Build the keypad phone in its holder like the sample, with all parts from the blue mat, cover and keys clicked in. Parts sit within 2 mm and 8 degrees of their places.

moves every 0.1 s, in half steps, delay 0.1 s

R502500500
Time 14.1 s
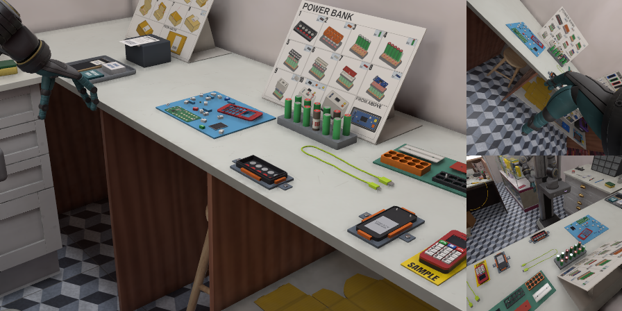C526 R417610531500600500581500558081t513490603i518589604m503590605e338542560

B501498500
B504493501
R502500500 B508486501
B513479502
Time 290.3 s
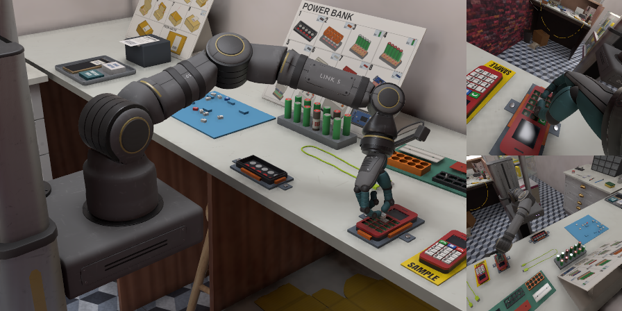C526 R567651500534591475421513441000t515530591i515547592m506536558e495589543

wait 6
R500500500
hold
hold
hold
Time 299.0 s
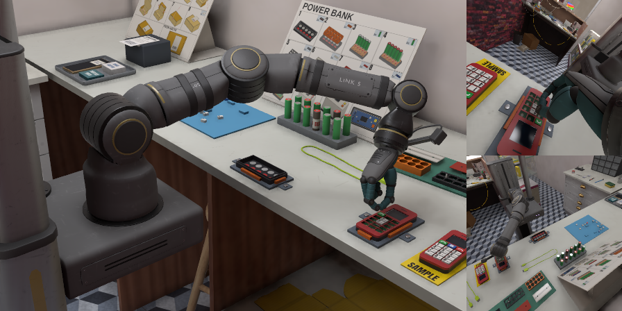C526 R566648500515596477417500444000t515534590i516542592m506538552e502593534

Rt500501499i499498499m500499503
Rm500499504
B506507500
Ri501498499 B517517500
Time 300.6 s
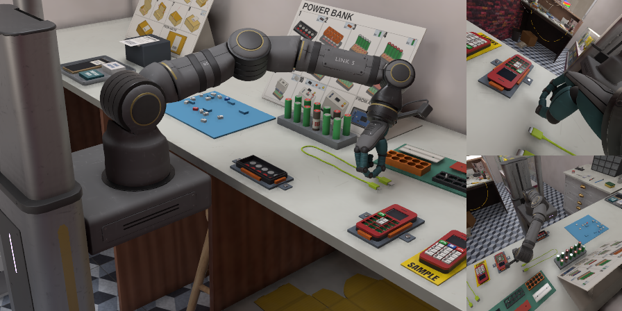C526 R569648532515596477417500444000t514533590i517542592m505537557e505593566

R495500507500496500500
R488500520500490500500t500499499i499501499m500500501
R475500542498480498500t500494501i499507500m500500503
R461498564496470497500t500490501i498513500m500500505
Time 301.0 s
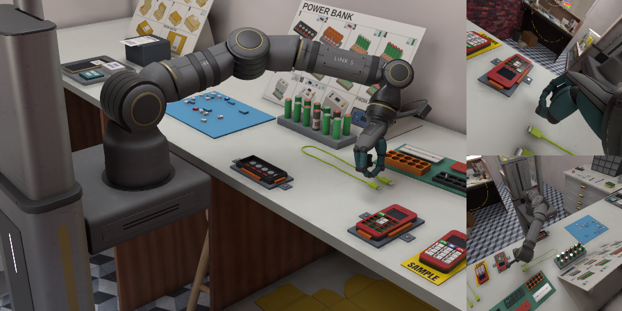C526 R568648533515596478418500442000t514533590i517543591m505537557e504592567

R444498590496460497500t500490502i498513501m500500502
R433498608496450497500t500494500m500500502
R425500621497444495500i499503500
R422500625497442495500
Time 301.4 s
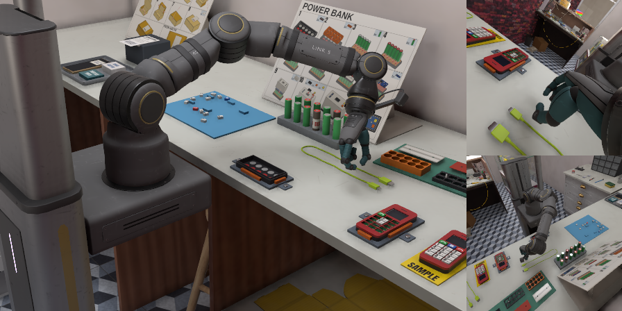C526 R561648545521596480430500428011t514523591i514556592m505536561e492586579

R422500627497442495500m500500501
R421500629497442495500
R421500629497440495500
R421500629497440495500
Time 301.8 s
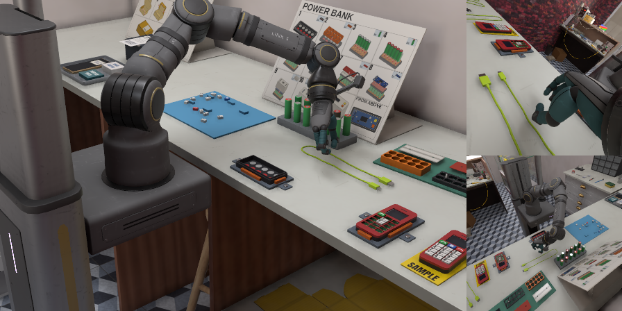C526 R550647565530594486456500410012t514522590i514557592m505536562e471579589

R422500627497440495500
R422500627499440494500
R421500629499440494500
R423500629501442494500
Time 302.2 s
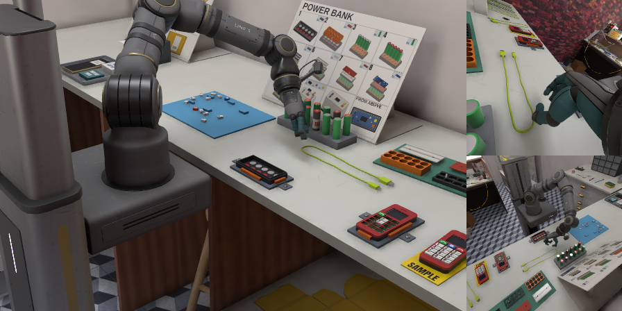C526 R538647585536593495487500401012t514522590i514557592m505536562e453576592

R423500629501442494500
R424500627501440494500
R424500627503440494500
R424500627503440494500
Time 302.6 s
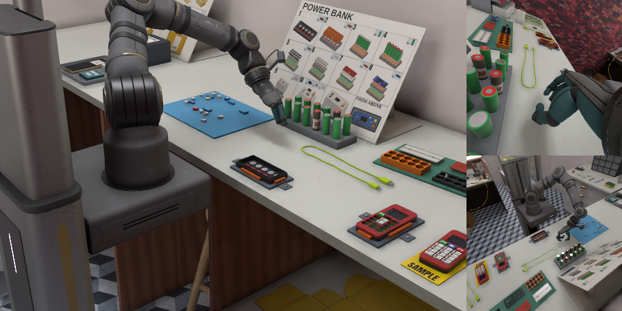C526 R526648606539592507519500402012t514522590i514557592m505536562e439575590

R423500629503440494500
R425500629503440494500
R425500629505440495500
R426500627505440497500
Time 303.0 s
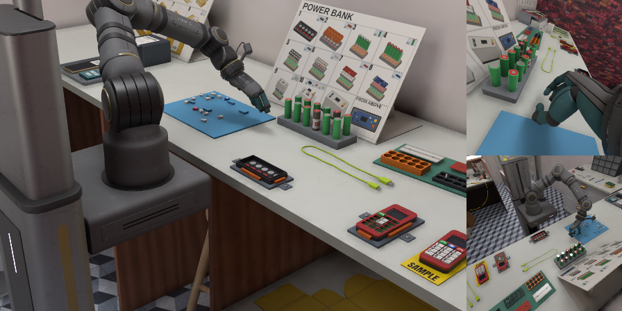C526 R514647626537591520549499413012t514522590i514557592m505536562e430575588

R425500629505440497500
R426500627505440497500
R428504624507442497500
R432510616507446497500
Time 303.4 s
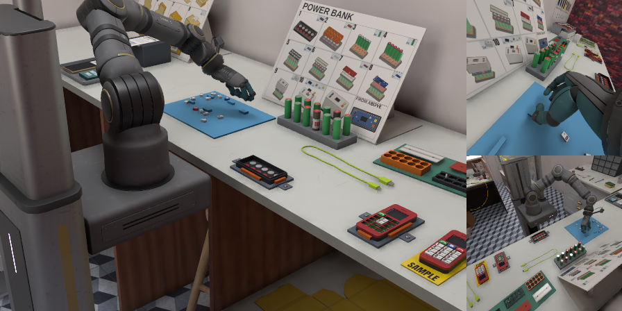C526 R502648647530589533574500433012t514522590i514557592m505536562e426577588

R443518600507454497500
R454524577504462499500
R471526550504474499500
R485520530
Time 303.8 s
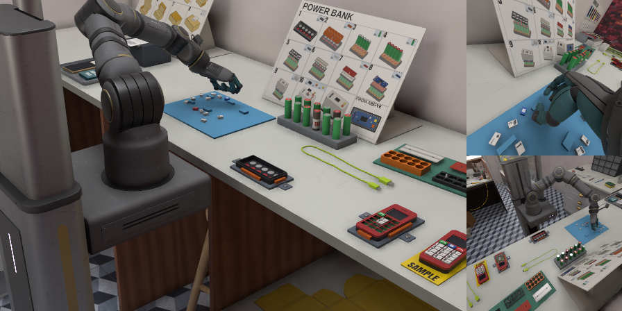C526 R492650664522588542589500454012t514522590i514557592m505536562e424580589

R494514513
hold
hold
hold
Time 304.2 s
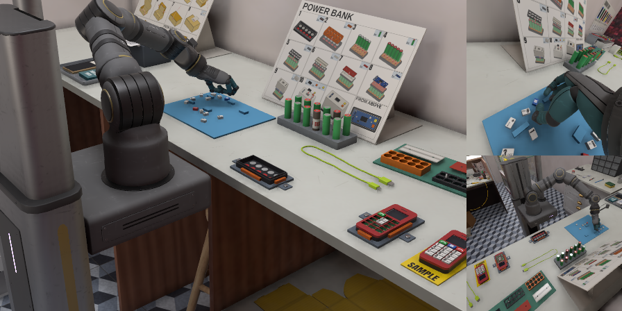C526 R490653668520587544592500460012t514522590i514557592m505536562e424583590

hold
hold
hold
R503498496
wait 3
R502500500
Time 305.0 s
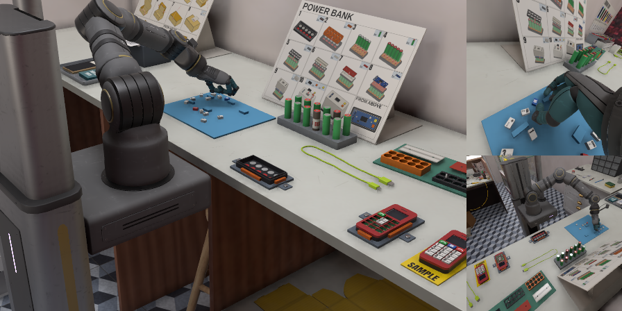C526 R490653667519587545592500460012t514522590i514557592m505536562e424582590

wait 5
R508502503500504500500
R511508508500506500500
R514514511
R514518511
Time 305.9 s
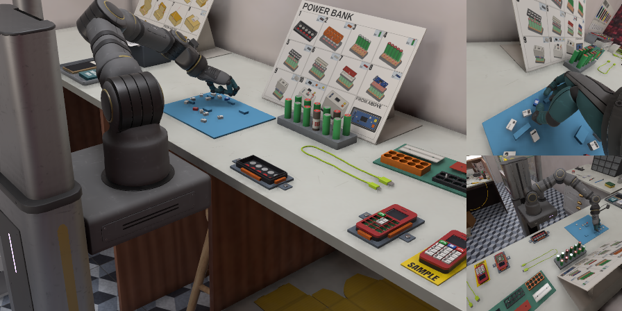C526 R491653668520587544591500458012t514522590i514557592m505536562e425583591

R511518508500502500500
R507516505
R504512501
hold
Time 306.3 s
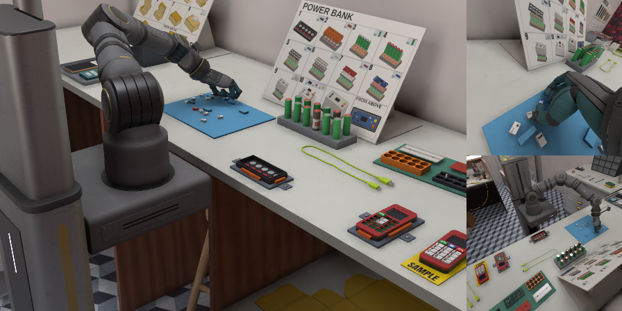C526 R492656670521587544590500457012t514522590i514557592m505536562e426586592

hold
hold
Rt500503500i500497500
Rt501505500i501495500
Ri501495500
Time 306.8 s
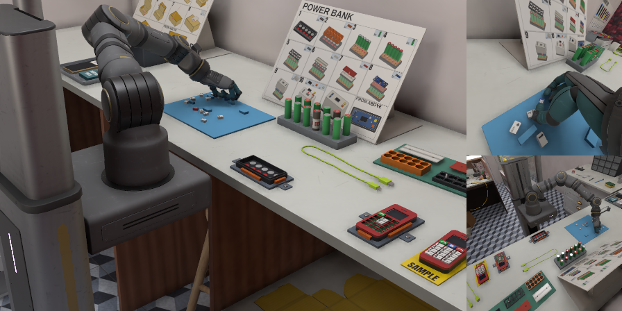C526 R492657670521587544590500457010t514524590i514555592m505536562e426587593

Rt500503500i501495500
Ri501495500
Ri500495500
Rt500497500i500499500
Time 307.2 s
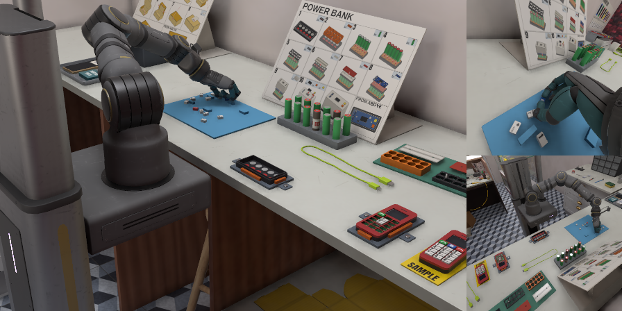C526 R492657670521587544590500457003t515527591i516550592m505536562e426587593

Rt500500498i500498498m500500499
Rt500501499m500500498
Rt500503499i500497499m500500497
Rm500500497
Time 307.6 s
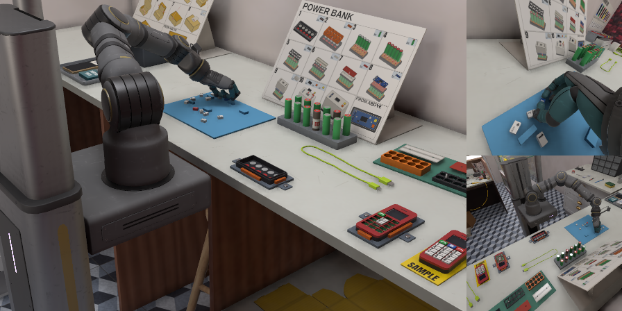C526 R492657670521587544590500457004t515526590i515548591m505536561e426587593

hold
Rm500500498
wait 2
R500498500
R500494500
R502488500
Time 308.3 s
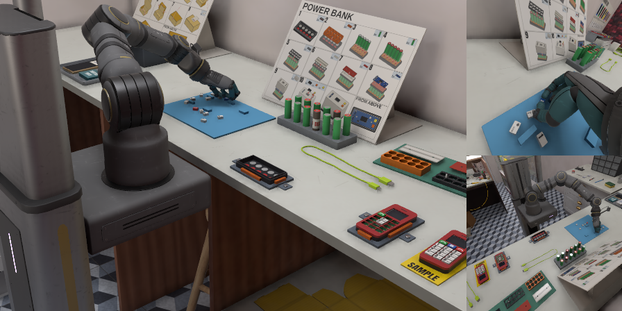C526 R492657670521587544590500457004t515526591i515548592m506536558e426587593

R502480498
R502466498
R502454498
R505442493
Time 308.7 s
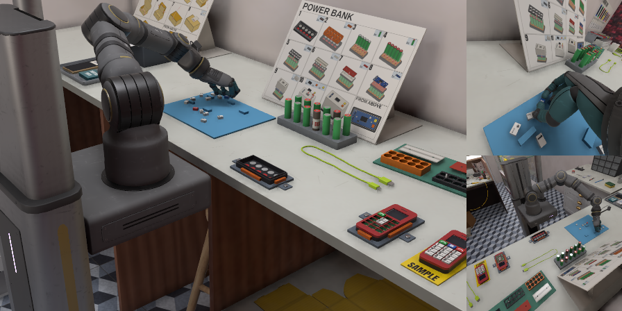C526 R492654670521587544590500457004t514526591i515548592m506536558e426586592

R511434486500502502500
R522430465
R534432445498506502500
R550440419498508502500
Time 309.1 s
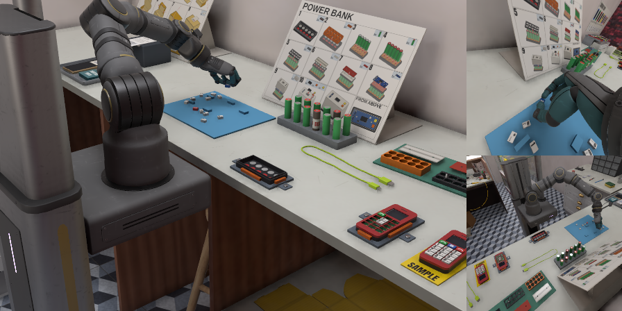C526 R493645668521588544590500457004t514526591i515548592m506536558e427580590

R562450397498510502500
R573464380497512504500
R577478371497512504500
R577490367497512504500
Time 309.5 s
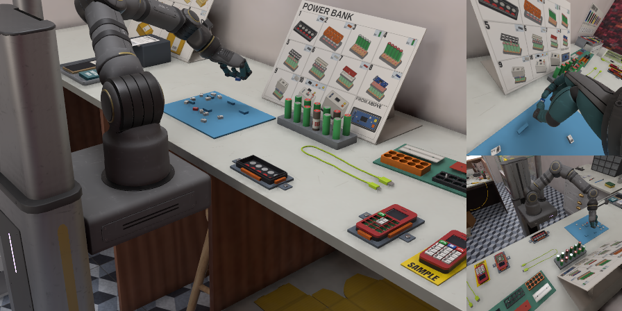C526 R502637654522588542588501453004t514526591i515548592m506536558e426569583

R578496365497512504500
R578500365497512504500
R578500365497512504500
R576500365497512504500
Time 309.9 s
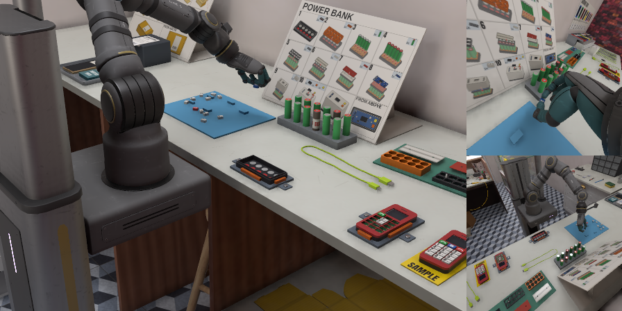C526 R514635634523589540585502448004t514526591i515548592m506536558e429561577

R576500365497514504500
R574500364497514504500
R572500362497514504500
R570500362497512504500
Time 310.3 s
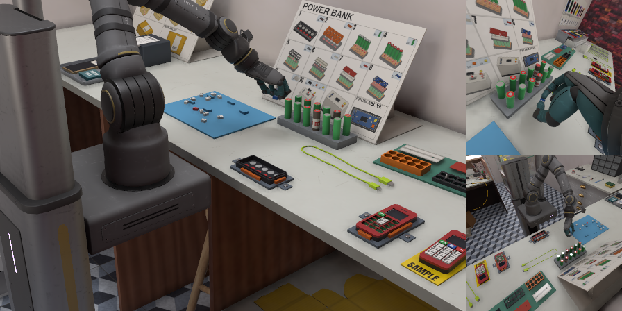C526 R525635613523590537581503442004t514526591i515548592m506536558e433556572

R570500362497512504500
R568502361497512504500
R568500361499512504500
R566500359499512504500
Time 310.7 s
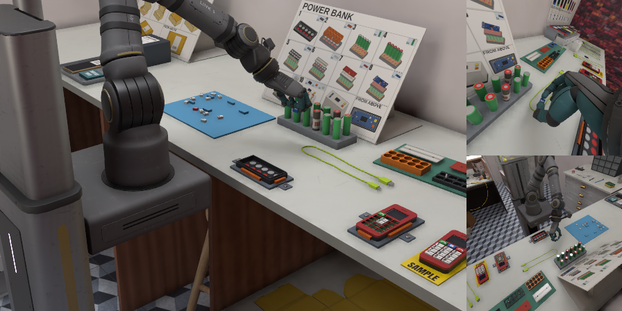C526 R536635591524591535578504437004t514526591i515548592m506536558e440551568

R564500359499512504500
R564500359497514504500
R562500358497514504500
R560500362497512504500
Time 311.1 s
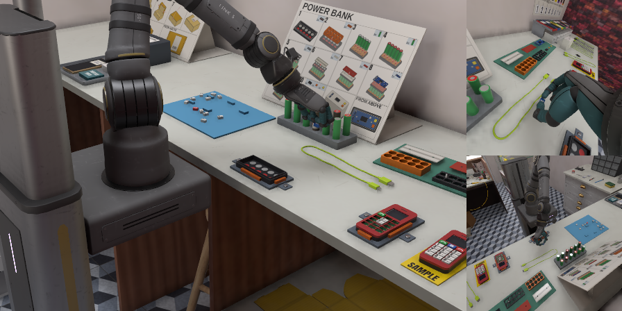C526 R546636570524591533573506432004t514526591i515548592m506536558e450548562

R557500366499512504500
R552498375500510502500
R549498380500510502500
R546498386500510502500
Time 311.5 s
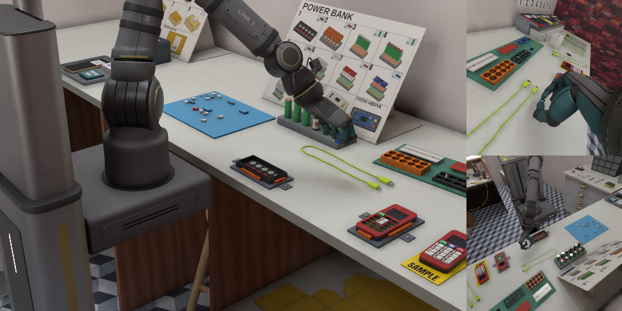C526 R555636549524592531569507428004t514526591i515548592m506536558e460546554

R545498390500510502500
R545500390500510502500
R543500390500510502500
R544506384500510502500
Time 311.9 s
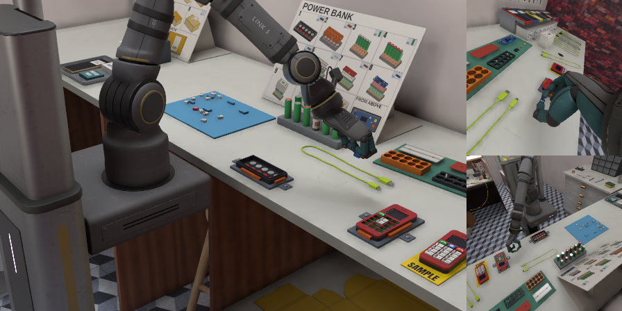C526 R562636532524592530565507424004t514526591i515548592m506536558e468546547

R544510382500510502500
R541524387500510502500
R537538401500510502500
R527552425
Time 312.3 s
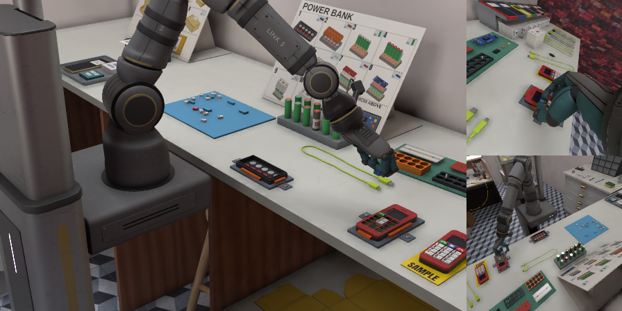C526 R568637514524593528561508421004t514526591i515548592m506536558e477548540

R519558450
R509560473
R504558489
R501548496
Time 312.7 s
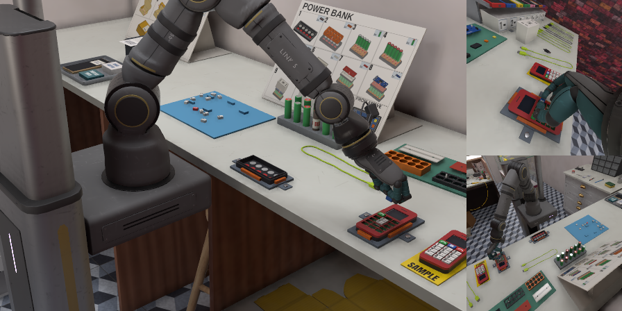C526 R572645505524593528559509419004t514526591i515548592m506536558e485553535

R500536500
hold
R500510502
hold
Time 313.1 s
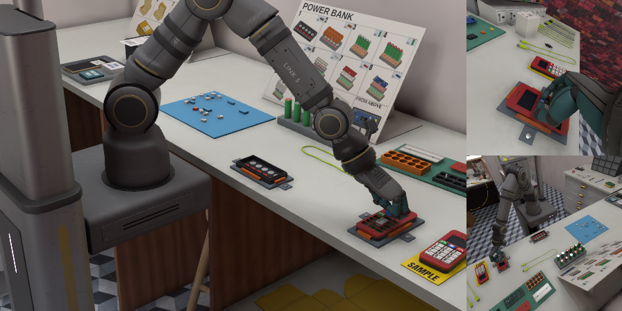C526 R572652504524593527559508419004t514526591i515548592m506536558e489555534

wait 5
R500500502
hold
hold
hold
hold
R500498500
hold
hold
hold
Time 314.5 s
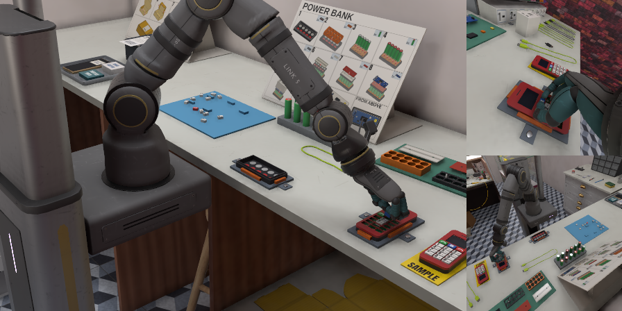C526 R572652504525593527559508419004t514526591i515548592m506536558e489555534

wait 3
R500502500
R500506498498500502500
hold
R500506500
R500504500
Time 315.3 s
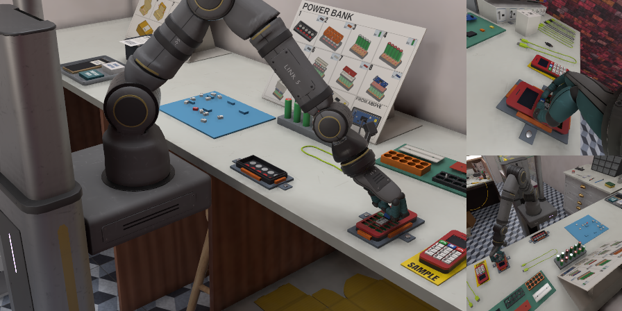C526 R572653504524593527559508419004t514526591i515548592m506536558e489556534

R500504500
R502504500
R504502501502502498500
R504502501505502495500
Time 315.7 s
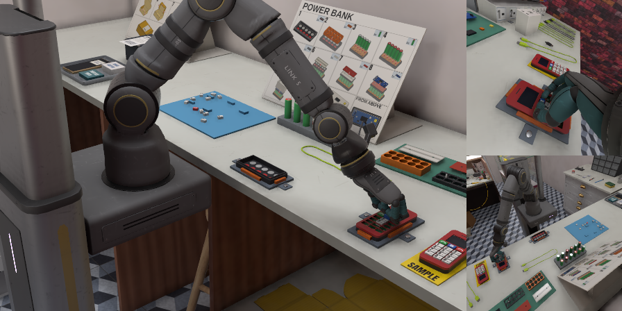C526 R572654504524593527559508419004t514526591i515548592m506536558e490556534

R502502498510502488500
R500502498512500476500
R497502495514500466500
R496500497513500462500
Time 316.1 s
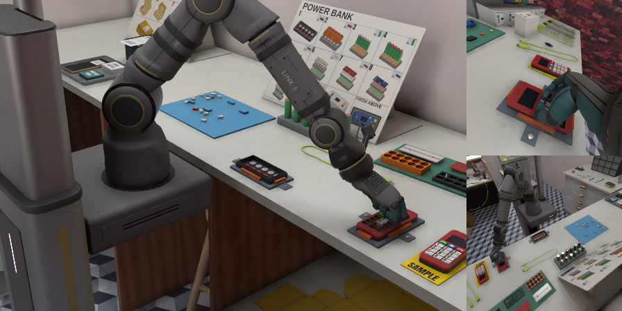C526 R572654504531590531558508419004t514526591i515548592m506536558e489556530

R496498499510500463500
R496498501507500473500
R498500502505500483500
R498500502504500490500
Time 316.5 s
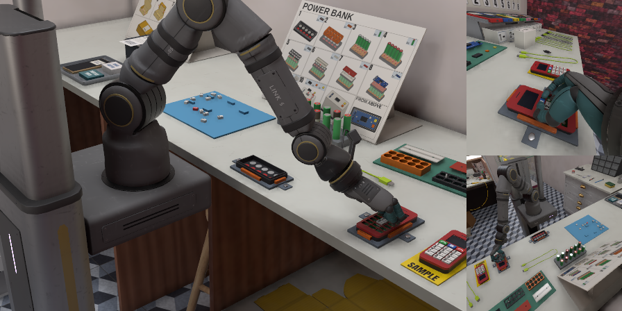C526 R572654504546581535559501419004t514526591i515548592m506536558e486555520

hold
hold
hold
hold
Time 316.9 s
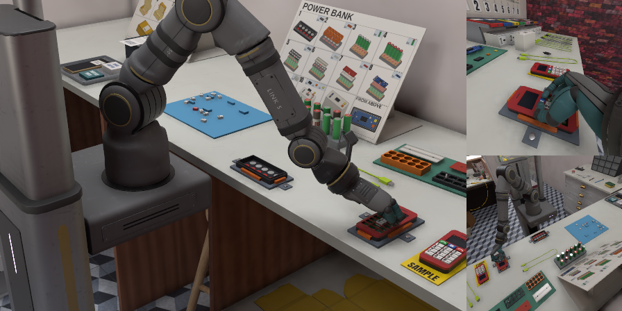C526 R572654504549580536559500419004t514526591i515548592m506536558e486556518

Rt500502499i500499499
Rt499500500i500499500
Rt500499500i500501500
Rt500498500i500502500
